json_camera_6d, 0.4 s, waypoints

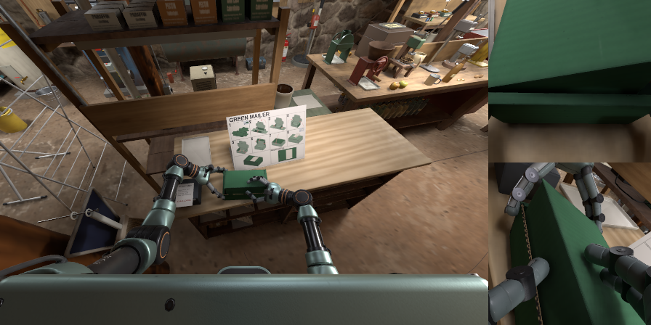R 27 113 742, -84 -15 53, 22 -97 8, 35, tips 0 -26 146, 12 20 146, -12 33 147. L -103 103 803, 74 40 54, 1 80 -60, 126, tips 0 75 145, 12 -73 146, -12 -73 146. Base. Head 0 53. Camera 1619, 0 -60 -80
{"right": {"position": [0.027, 0.113, 0.742], "rotation": [-0.500, -0.179, -0.847, 0.219, -0.973, 0.077], "gripper": 0.035, "thumb": [0.000, -0.026, 0.146], "index": [0.012, 0.020, 0.146], "middle": [-0.012, 0.033, 0.147]}, "left": {"position": [-0.103, 0.103, 0.803], "rotation": [0.671, -0.452, -0.587, 0.009, 0.797, -0.604], "gripper": 0.126, "thumb": [0.000, 0.075, 0.145], "index": [0.012, -0.073, 0.146], "middle": [-0.012, -0.073, 0.146]}, "base": [0.000, 0.000, 0.000], "head": [0.000, 0.926]}

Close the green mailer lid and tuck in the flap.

{"right": {"position": [0.027, 0.110, 0.744], "rotation": [-0.500, -0.264, -0.825, 0.219, -0.960, 0.174], "gripper": 0.018, "thumb": [0.000, -0.022, 0.145], "index": [0.012, 0.019, 0.146], "middle": [-0.012, 0.028, 0.147]}, "left": {"position": [-0.103, 0.103, 0.803], "rotation": [0.671, -0.451, -0.588, 0.008, 0.798, -0.603], "gripper": 0.117, "thumb": [0.000, 0.063, 0.149], "index": [0.012, -0.063, 0.149], "middle": [-0.012, -0.063, 0.149]}, "base": [0.000, 0.000, 0.000], "head": [-0.001, 0.926]}
